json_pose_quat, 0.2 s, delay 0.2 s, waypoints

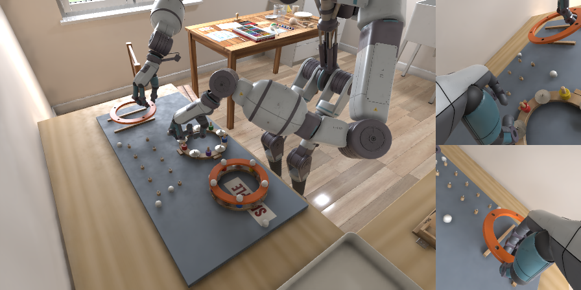R 677 -315 844, 6 1 -100, 96 28 6, 18, tips 21 37 153, 30 76 155, 6 76 155. L 669 28 851, 3 0 -100, -91 42 -3, 12, tips 24 -35 133, 26 -80 135, 9 -55 79. Base. Camera 989 676 1428, -43 -63 -64, -82 57 -1
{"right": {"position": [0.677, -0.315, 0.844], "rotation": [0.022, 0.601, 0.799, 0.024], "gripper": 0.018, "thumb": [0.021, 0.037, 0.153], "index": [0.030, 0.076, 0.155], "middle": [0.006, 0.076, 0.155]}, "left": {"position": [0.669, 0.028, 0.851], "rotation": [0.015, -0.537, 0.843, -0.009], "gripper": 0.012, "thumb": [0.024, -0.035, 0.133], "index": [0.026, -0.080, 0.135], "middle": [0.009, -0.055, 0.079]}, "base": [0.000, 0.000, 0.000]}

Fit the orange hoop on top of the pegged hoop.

{"right": {"position": [0.657, -0.276, 0.859], "rotation": [0.020, 0.547, 0.837, 0.025], "gripper": 0.004, "thumb": [0.023, 0.059, 0.146], "index": [0.029, 0.061, 0.150], "middle": [0.007, 0.068, 0.152]}, "left": {"position": [0.656, 0.083, 0.871], "rotation": [0.008, -0.465, 0.885, -0.009], "gripper": 0.013, "thumb": [0.025, -0.034, 0.133], "index": [0.025, -0.082, 0.135], "middle": [0.009, -0.053, 0.089]}, "base": [0.000, 0.001, 0.000]}
